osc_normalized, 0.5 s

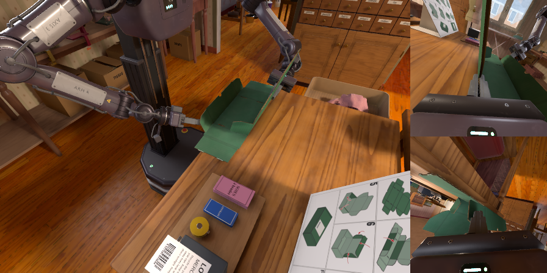R 313 -173 797, 68 62 -41, -73 48 -48, 0. L 510 100 815, -7 -97 -23, -97 1 23, 3. Base. Camera 655 -658 1324, -38 58 -72, 86 51 -4

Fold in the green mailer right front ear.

[0.290, 0.254, 0.130, 0.145, 0.130, -0.087, 1.00, 0.002, 0.000, -0.001, 0.000, 0.000, 0.000, 1.00, 0.000, 0.000, 0.000]
